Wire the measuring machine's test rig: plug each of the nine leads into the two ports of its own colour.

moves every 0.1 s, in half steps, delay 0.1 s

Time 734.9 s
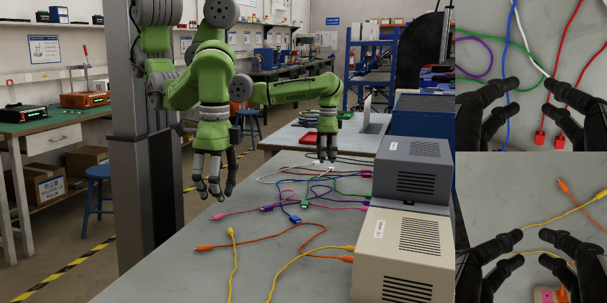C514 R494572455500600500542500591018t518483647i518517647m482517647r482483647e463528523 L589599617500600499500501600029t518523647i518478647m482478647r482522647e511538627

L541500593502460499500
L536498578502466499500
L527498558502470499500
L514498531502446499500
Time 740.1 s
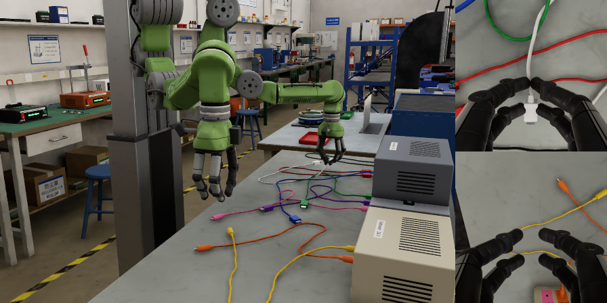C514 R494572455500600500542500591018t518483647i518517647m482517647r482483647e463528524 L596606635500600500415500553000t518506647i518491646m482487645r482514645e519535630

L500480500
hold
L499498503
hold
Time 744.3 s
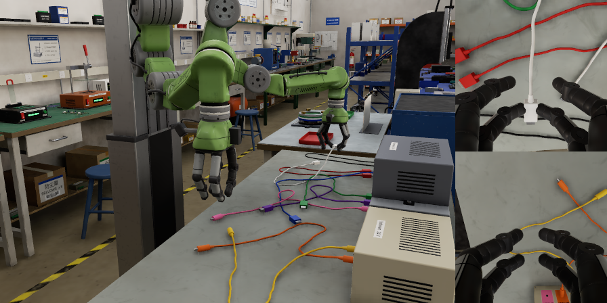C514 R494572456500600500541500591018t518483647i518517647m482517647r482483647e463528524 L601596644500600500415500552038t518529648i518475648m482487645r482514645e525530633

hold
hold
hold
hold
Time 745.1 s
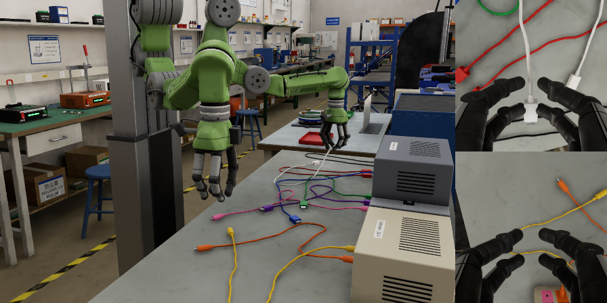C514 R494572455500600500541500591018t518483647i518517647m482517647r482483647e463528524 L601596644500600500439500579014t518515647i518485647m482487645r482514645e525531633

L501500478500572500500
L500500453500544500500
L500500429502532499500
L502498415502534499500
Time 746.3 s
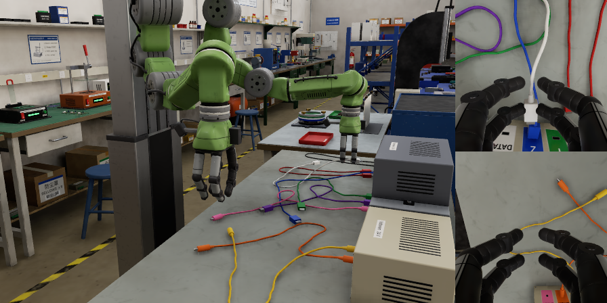C514 R494572455500600500541500591018t518483647i518517647m482517647r482483647e463528524 L604597600501600502532498595014t518515647i518485647m482487645r482514645e528532621

L527538445497518499500
L536546468
L536540483
L533526489499500498500
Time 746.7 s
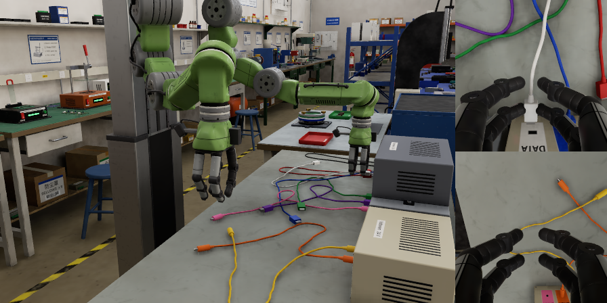C514 R494572455500600500541500591018t518483647i518517647m482517647r482483647e463528524 L610605589500600502543498590014t518515647i518485647m482487645r482514645e536532615

L520512495
hold
hold
hold
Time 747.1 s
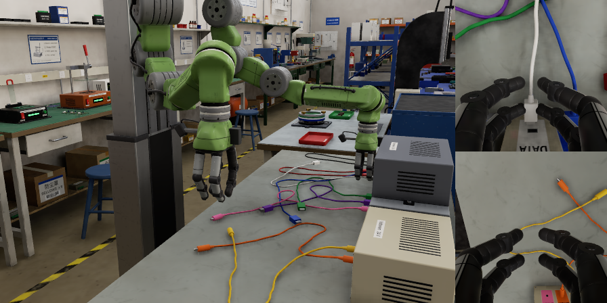C514 R494572455500600500541500591018t518483647i518517647m482517647r482483647e463528524 L614608588501600502543498590014t518515647i518485647m482487645r482514645e541531613

hold
hold
hold
L501498502
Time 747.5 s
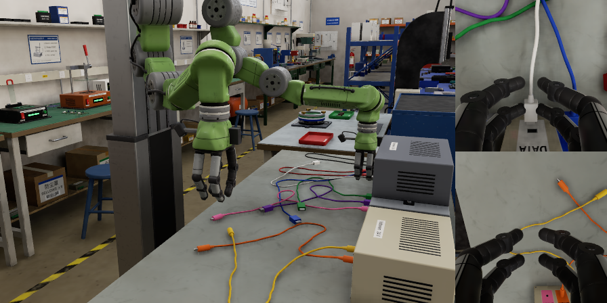C514 R494572455500600500542500591018t518483647i518517647m482517647r482483647e463528524 L614607588501600501543498590014t518515647i518485647m482487645r482514645e541531613

hold
hold
hold
L504498500
L511496499
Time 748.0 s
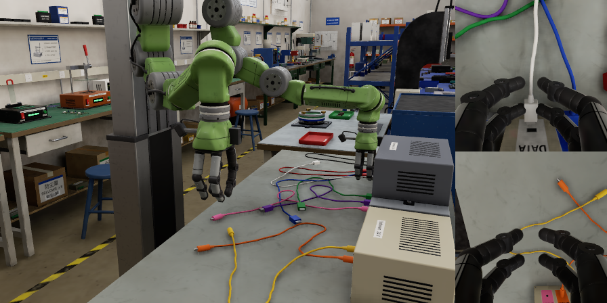C514 R494572455500600500541500591018t518483647i518517647m482517647r482483647e463528524 L614607588501600501543498590014t518515647i518485647m482487645r482514645e541531613

L513496499
L510498498
L511498495
L513496494
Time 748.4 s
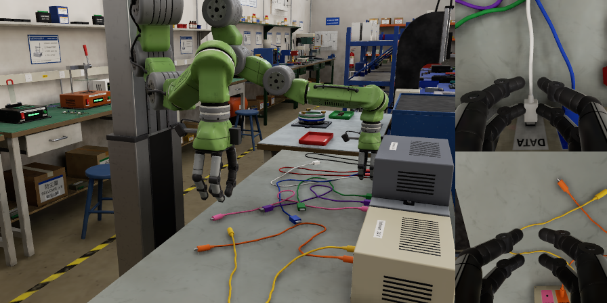C514 R494572455500600500541500591018t518483647i518517647m482517647r482483647e463528524 L617607587501600501543498590014t518515647i518485647m482487645r482514645e544530612

hold
L507496497
hold
hold
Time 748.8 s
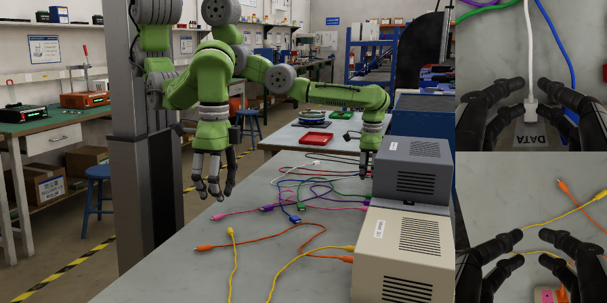C514 R494572456500600500541500591018t518483647i518517647m482517647r482483647e463528524 L617607587501600502543498590014t518515647i518485647m482487645r482514645e546529612

hold
L507498497
L511498495
L516496492
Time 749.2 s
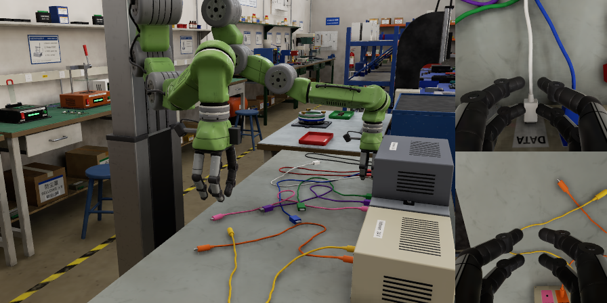C514 R494572455500600500541500591018t518483647i518517647m482517647r482483647e463528524 L618607587501600502543498590014t518515647i518485647m482487645r482514645e546529611

L520496491
hold
L513498494
hold
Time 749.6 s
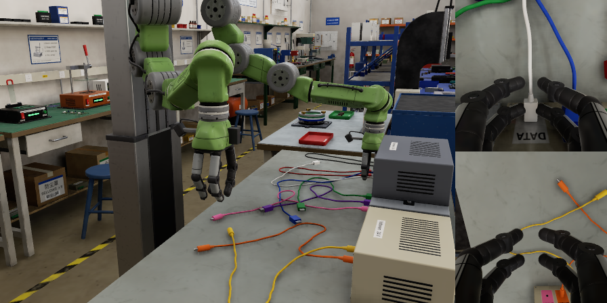C514 R494572456500600500541500591018t518483647i518517647m482517647r482483647e463528524 L619607586501600502543498590014t518515647i518485647m482486645r482514645e548528611

L511496495
L504496498
L495496503
L495498503
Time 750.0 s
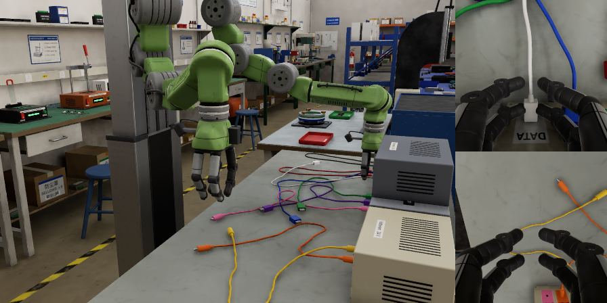C514 R494572455500600500542500591018t518483647i518517647m482517647r482483647e463528524 L619607586501600502543498590014t518515647i518485647m482487645r482514645e548528611

hold
hold
Lm500532482r500468482
L498498501m500512496r500488496
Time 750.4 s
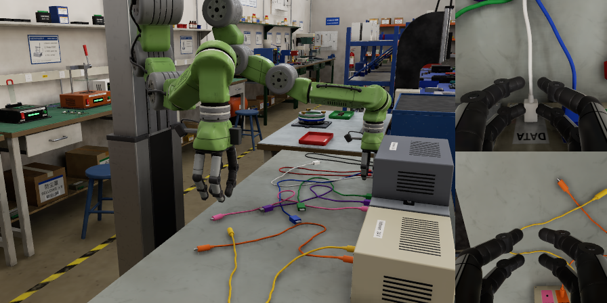C514 R494572455500600500542500591018t518483647i518517647m482517647r482483647e463528524 L618607586501600501543498590014t518515647i518485647m482487645r482514645e546529611

Lt500501500i500499500m500500501r500500501
Lt500502500i500498500m500499500r500501500
L498500501t500503500i500497500m500499499r500501499
L498496501t500503500i500497500m500498499r500501499
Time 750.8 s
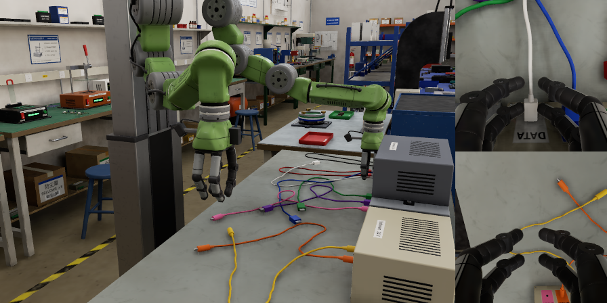C514 R494572455500600500542500591018t518483647i518517647m482517647r482483647e463528524 L618607586501600501543498590016t518516647i518484647m482484646r482516646e546529611

L495476503t500506500i500494500m500495500r500505500
L492452506t500507500i500493500m500491501r500510501
L493430519500496500500t500506500m500493501r500508501
L498428534500492500500r500504501
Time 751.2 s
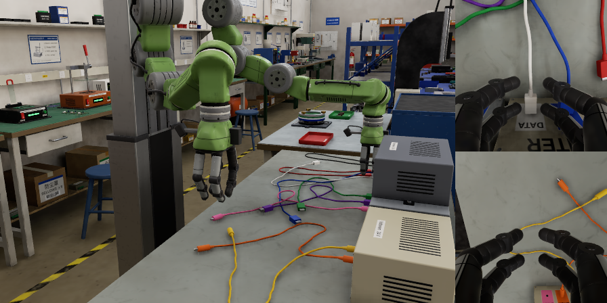C514 R494572455500600500541500591018t518483647i518517647m482517647r482483647e463528524 L618601587502600501543498590029t518523647i518478647m482479646r482522646e545528612

L509458566498482501500
L519500597499472503500e511504537
L522524613499468503500e518510543
L523524611499468503500
